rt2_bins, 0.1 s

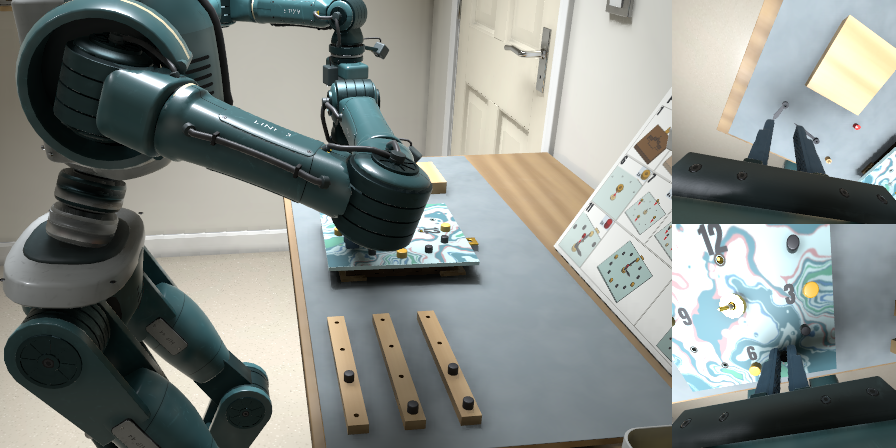R 335 -34 55, 0 0 -100, 1 -100 0, 10. L 374 371 121, 0 0 -100, 27 -96 0, 28. Base. Camera 218 -958 498, 9 91 -41, 99 -10 0

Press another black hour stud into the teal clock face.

0 129 127 128 128 128 130 237 128 128 128 128 128 128 191 128 128 128
